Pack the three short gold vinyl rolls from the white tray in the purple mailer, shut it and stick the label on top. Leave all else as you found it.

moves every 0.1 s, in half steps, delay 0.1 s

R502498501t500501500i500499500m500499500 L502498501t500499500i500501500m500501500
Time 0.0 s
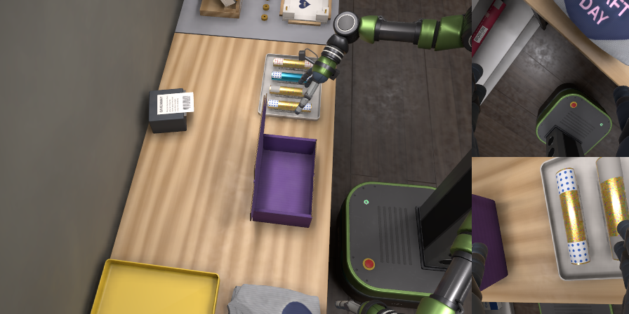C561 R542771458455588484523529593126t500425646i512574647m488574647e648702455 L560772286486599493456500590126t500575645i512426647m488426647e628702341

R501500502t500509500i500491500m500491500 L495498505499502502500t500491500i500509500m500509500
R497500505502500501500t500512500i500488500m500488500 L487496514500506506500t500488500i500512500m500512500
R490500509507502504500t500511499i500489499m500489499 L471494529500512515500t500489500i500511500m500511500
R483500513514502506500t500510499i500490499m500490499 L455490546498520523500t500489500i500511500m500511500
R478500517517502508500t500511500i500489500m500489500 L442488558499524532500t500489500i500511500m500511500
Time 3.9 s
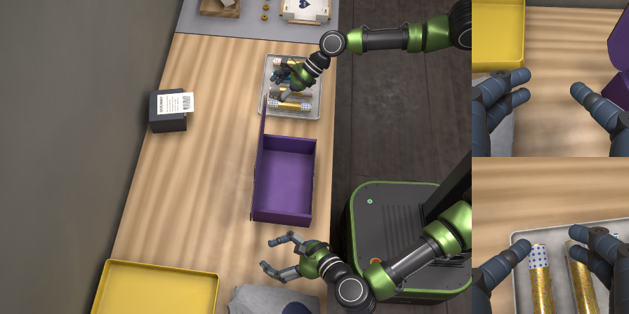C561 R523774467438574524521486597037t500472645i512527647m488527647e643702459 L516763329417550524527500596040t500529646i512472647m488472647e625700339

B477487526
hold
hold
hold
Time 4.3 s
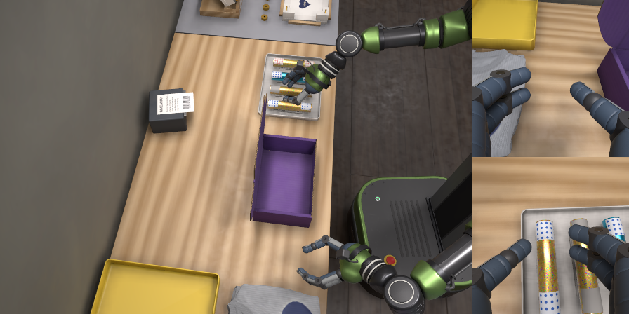C561 R531772464435573520515487598037t500472645i512527647m488527647e649702463 L533760326415549518521501598040t500529646i512472647m488472647e640700341

hold
hold
hold
hold
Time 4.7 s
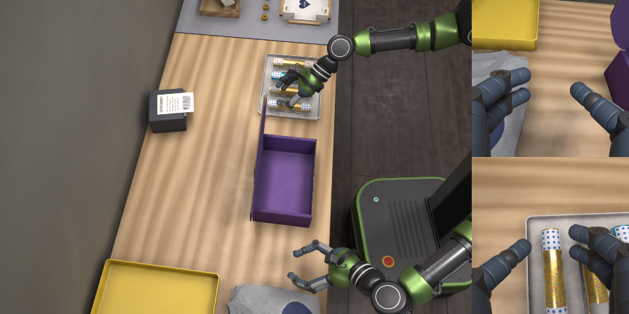C561 R527774462436574520515486598037t500472645i512527647m488527647e648702462 L528762324415550519521500598040t500529646i512472647m488472647e639700341

hold
hold
hold
hold
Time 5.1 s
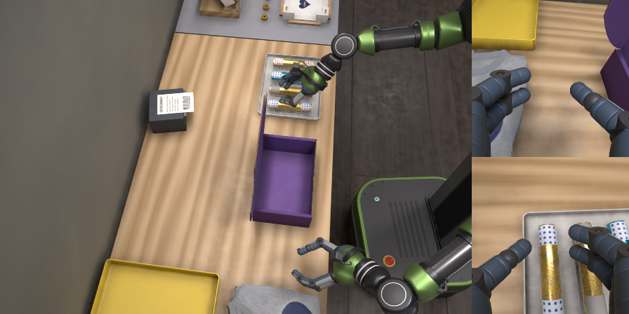C561 R528773463435574520515486598037t500472645i512527647m488527647e648702462 L530762325415550518521500598040t500529646i512472647m488472647e639700341

hold
hold
hold
R502498502e500508500 Le500508500
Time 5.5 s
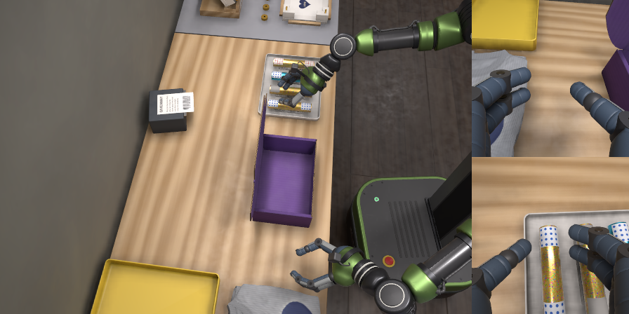C561 R528773462436574520515486598037t500472645i512527647m488527647e648702462 L529762324415550518521500598040t500529646i512472647m488472647e639700341

Re502514500 Le502514502
Re504522499 Le507524505
Re508528499 Le509530507
R502496500e510534499 L502496502e511536506
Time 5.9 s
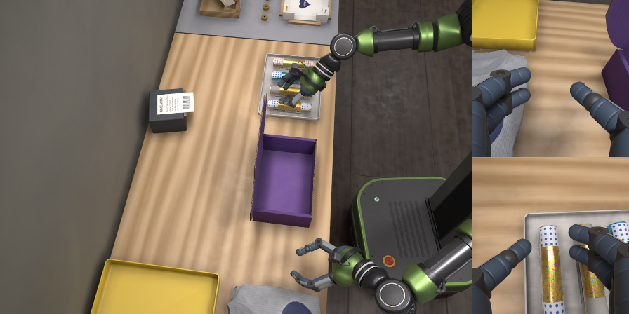C561 R528773462436574520515486598037t500472645i512527647m488527647e649704462 L529762324415550518521500598040t500529646i512472647m488472647e640702341

Re510540499 Le511542508
Re510544499 Le511546506
Re508548499 Le509550507
Re508550499 Le509552507
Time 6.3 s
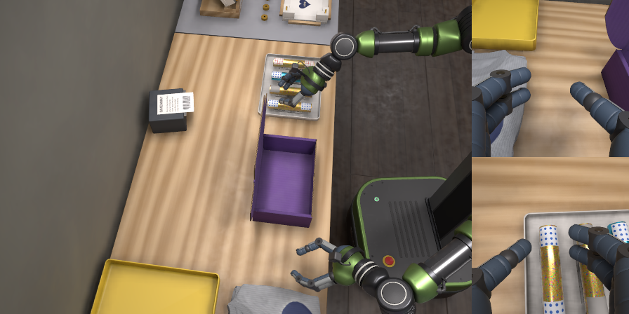C561 R528773462435574520515486598037t500472645i512527647m488527647e651710462 L530762325415550518521500598040t500529646i512472647m488472647e642709343

Re506552499 Le509554507
Re506552499 Le507554505
Re504552499 L502496500e507554503
R502498502e504552499 Le505552503
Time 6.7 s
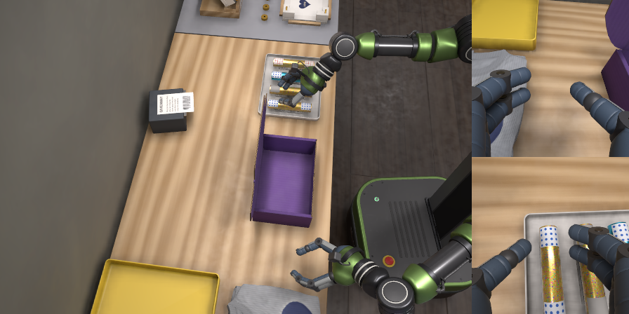C561 R528773462436574520515486598037t500472645i512527647m488527647e652719462 L529762325415550518521500598040t500529646i512472647m488472647e644718344

Re502552500 Le505552503
Re500552500 Le502552502
Re498552500 Le502552502
Re498550500 L502500502e500550500
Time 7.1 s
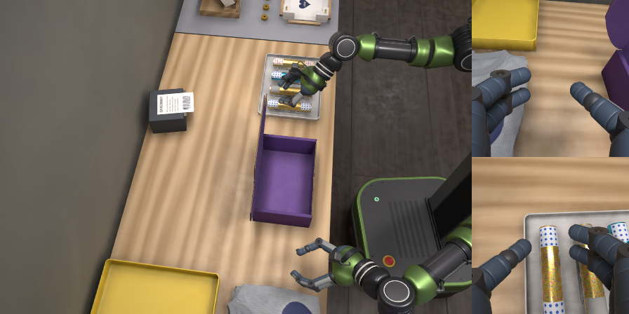C561 R528773463436574520515486598037t500472645i512527647m488527647e653728462 L529761324415550518521500598040t500529646i512472647m488472647e645727345

R502500500e496546501 Le500546500
Re496538501 Le498538500
Re496530501 Le498530498
Re496524501 Le498524498
